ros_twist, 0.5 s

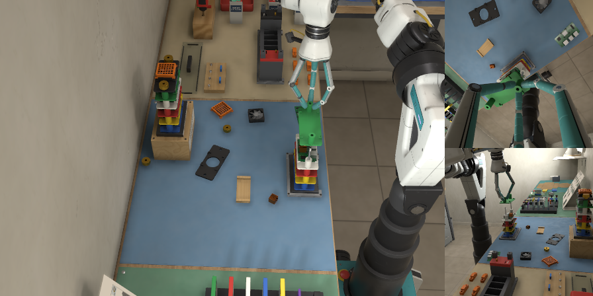R 268 -192 242, 0 20 -98, -94 -34 -7, 13, tips 0 -13 199, 11 6 199, -11 7 199. Base. Camera 435 868 1283, 5 -65 -76, -100 -4 -2

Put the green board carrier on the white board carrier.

twist: {linear: {x: -0.002, y: 0.002, z: -0.037}, angular: {x: 0.12, y: 0.02, z: 0.00}}
gripper: {position: 0.000}
thumb: {thumb_x: 0.000, thumb_y: 0.000, thumb_z: 0.000}
index: {index_x: 0.000, index_y: 0.000, index_z: 0.000}
middle: {middle_x: 0.000, middle_y: 0.000, middle_z: 0.000}
cmd_vel: {linear: {x: 0.000, y: 0.000}, angular: {z: 0.000}}
